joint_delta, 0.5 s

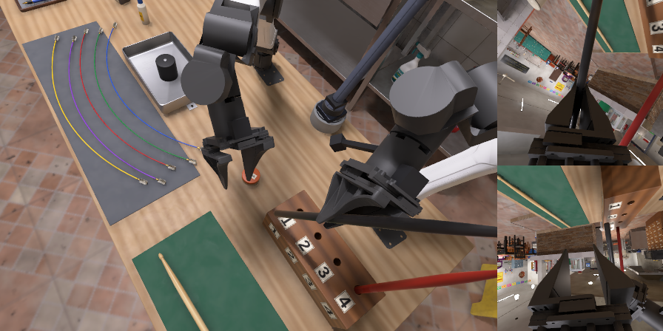R joints 46 34 51 50 63 -32, 398 136 1011, 10 77 -63, -99 6 -9, 45. L joints 18 -35 108 54 124 51, 326 283 1086, 80 33 -50, -55 73 -41, 13. Camera 509 314 1471, -28 -37 -88, -87 48 8

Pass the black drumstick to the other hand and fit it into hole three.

R501500499507507501499 L556451497574652390495
